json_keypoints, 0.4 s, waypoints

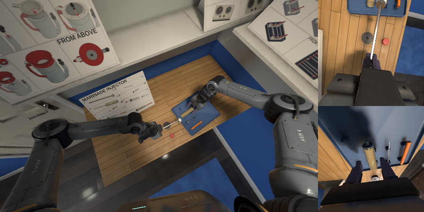R 463 -289 73, -14 31 -94, -90 -43 0, 52. L 335 -32 119, 12 -36 -92, -95 -31 0, 7. Base. Head -9 69. Camera 215 -8 873, 36 -5 -93, -15 -99 0
{"right": {"points": [479.6, -325.7, 185.7, 494.9, -273.7, 72.8, 430.2, -304.4, 72.6]}, "left": {"points": [320.7, 11.8, 230.2, 321.9, -35.8, 119.2, 347.8, -27.4, 119.2]}, "base": [0.0, 0.0, 0.000], "head": [-0.149, 1.202]}

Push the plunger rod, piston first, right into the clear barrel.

{"right": {"points": [473.9, -310.8, 141.3, 488.4, -258.0, 28.7, 423.9, -289.3, 28.5]}, "left": {"points": [320.6, 12.0, 230.4, 325.2, -34.7, 119.5, 344.4, -28.5, 119.5]}, "base": [0.0, 0.1, 0.000], "head": [-0.148, 1.201]}
